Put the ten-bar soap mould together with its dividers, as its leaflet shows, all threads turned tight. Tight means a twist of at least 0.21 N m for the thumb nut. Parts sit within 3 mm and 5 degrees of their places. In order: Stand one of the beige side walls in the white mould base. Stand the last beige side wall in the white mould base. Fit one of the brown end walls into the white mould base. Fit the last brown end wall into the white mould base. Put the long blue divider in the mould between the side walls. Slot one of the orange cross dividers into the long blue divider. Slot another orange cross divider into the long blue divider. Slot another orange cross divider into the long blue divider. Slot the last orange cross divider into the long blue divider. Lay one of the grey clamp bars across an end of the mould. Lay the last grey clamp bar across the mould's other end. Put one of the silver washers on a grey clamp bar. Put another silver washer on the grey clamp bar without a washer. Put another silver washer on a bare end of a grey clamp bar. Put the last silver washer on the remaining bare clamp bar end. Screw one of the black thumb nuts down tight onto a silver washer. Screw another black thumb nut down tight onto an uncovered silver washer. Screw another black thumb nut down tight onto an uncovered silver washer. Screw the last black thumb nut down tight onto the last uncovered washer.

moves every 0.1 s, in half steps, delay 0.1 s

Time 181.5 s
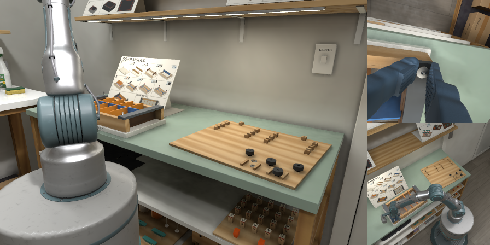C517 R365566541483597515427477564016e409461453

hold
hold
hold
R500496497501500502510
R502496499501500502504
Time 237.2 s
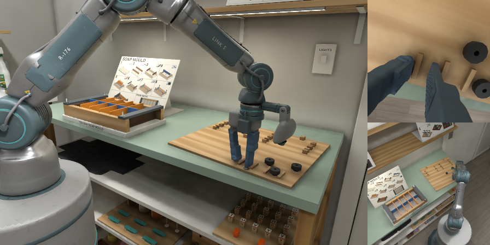C517 R547585422500600500575500434024e466470411

R502464506
R502468506
R500480503
hold
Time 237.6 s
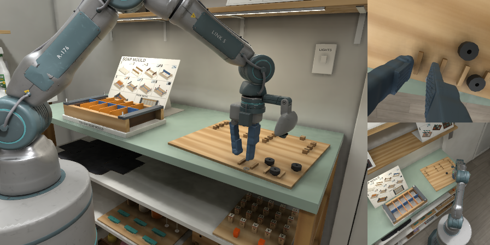C517 R548579423501600500575499434024e465469411

hold
hold
R497496497500482500500
R496496495500462500500
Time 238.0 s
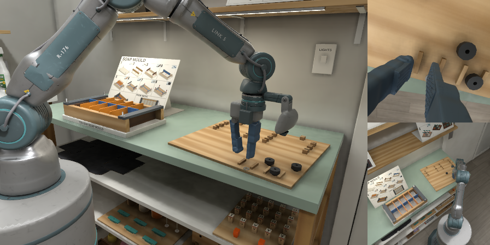C517 R548579423500600500578500437024e465469411

R493496495499436498500
R491498494499418498500
R489498492501404497500
R491498490501400497500
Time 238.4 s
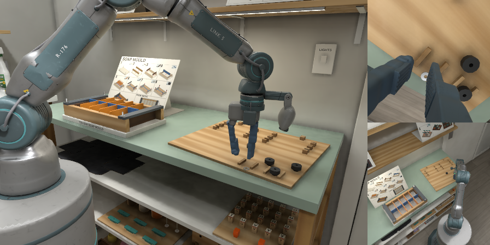C517 R547578422501600499597499477024e464468411

R489496492500396498500
R488496492500396498500
R490496491502396498500
R491498492503398499500
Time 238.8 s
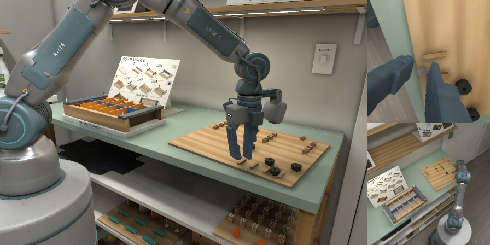C517 R545578420503600501583497556024e462466410

R490498493501396498500
R490498493501396499500
R488496494502398499500
R488498492503404501500
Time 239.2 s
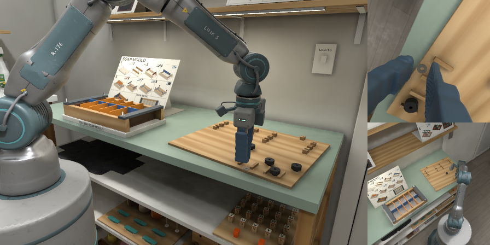C517 R544578419502600504524496597024e461465408

R490498492502416500500
R491498493502432500500
R492498496500442500500
R492500497500450500500
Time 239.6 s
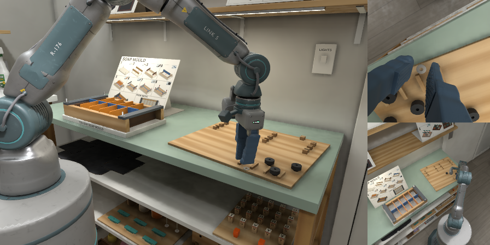C517 R542579418500600505473495596024e461465407

R495504496500462500500
R495508496502478501500
R496506498502490501500
hold
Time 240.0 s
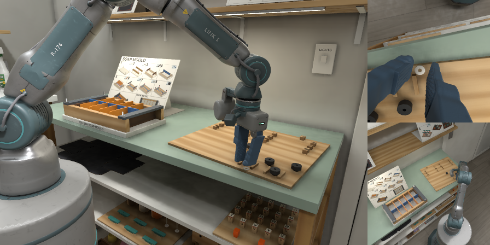C517 R542580418498600506455494589024e462466407

hold
hold
R498510499498502499500
R501522498
R501524498500502500500
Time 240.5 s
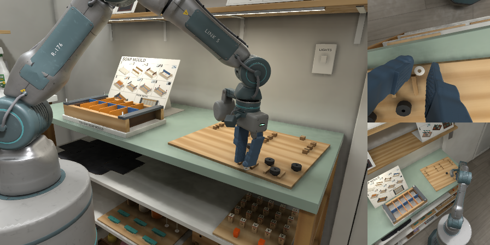C517 R542582418498600505455495589024e463467408

R500512496
R499504493
R500500491
R503498490
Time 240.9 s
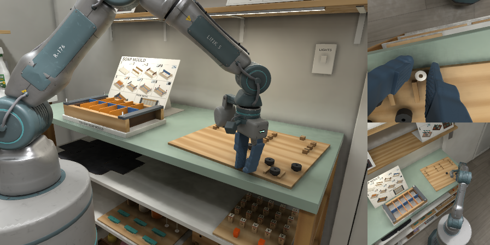C517 R542585417498600505456495590024e464468407

R503496490
R503496490
R503498490
hold
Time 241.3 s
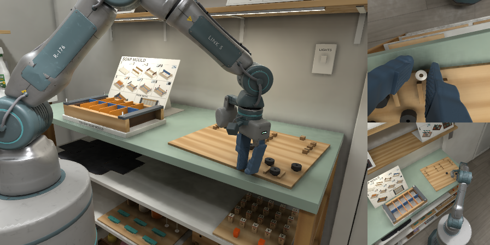C517 R543585415498600505456494590024e465469406

hold
R496496498
hold
R499496497500498500500
R497496496500490500500
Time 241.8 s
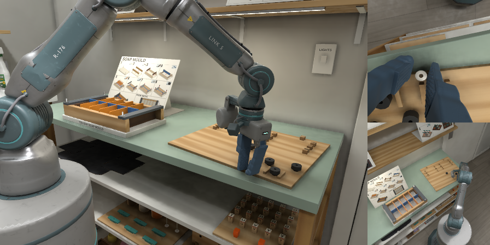C517 R544585414498600505456495590024e465469406

R497496496500482500500
R495496497500476500500
R495496497500474500500
R496498495500474500500
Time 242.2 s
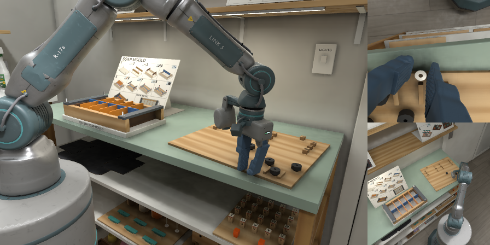C517 R543585414497600505443494582024e465469406

R498498496500474500500
R498498496500474500500
R498498496500476500500
R500498494500480500500
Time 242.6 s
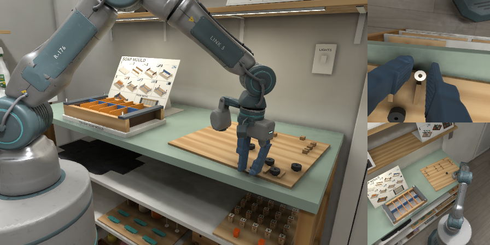C517 R543585413496600504429494570024e466469406

R501498493500486500500
R508496488500492500500
R514496482
R520498480
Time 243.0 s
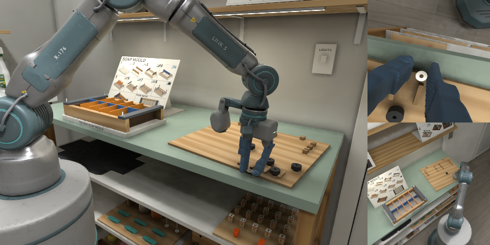C517 R545585411496600504424494565024e467470405

R522498479
R522498479
R522496479
R520498480
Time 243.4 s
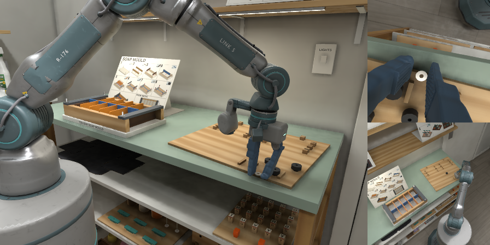C517 R550585407496600504424494565024e470473403

R515498484
R508498491
hold
hold
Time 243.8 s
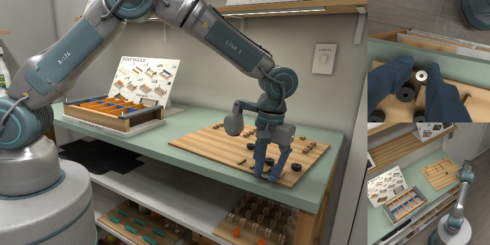C517 R553585405496600504424494565024e472475402

hold
hold
R500496494500498497500
R505496488502496499500
R511496482500496500500
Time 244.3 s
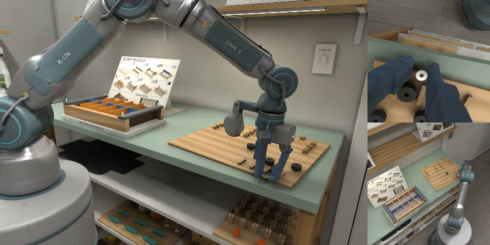C517 R553585405497600504423495564024e472475402

R520498481
R523498481
R522498479
R521498478
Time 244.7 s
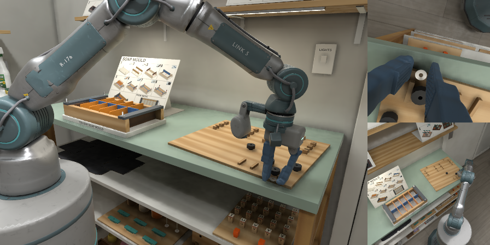C517 R557585401496600504423495563024e474478400

R522496479
R519498482
R516496485
R508498488
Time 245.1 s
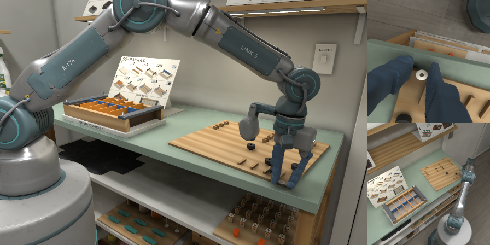C517 R562585397496600504423495563024e478482398

hold
hold
hold
R497496500500504500500
R497496500502506499500
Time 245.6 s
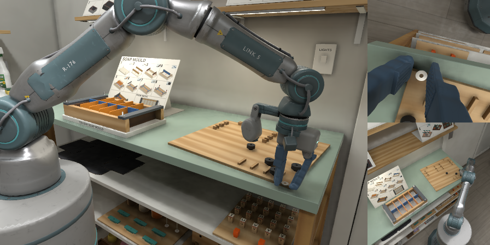C517 R563585396496600504423495563024e478482398

R497498497502508499500
R499498496500508500500
R500498494
R503498494
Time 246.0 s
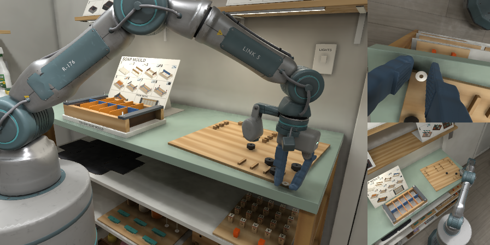C517 R563585396496600504426494568024e478483397

R506498492
R506498492
R505498490
R503498492
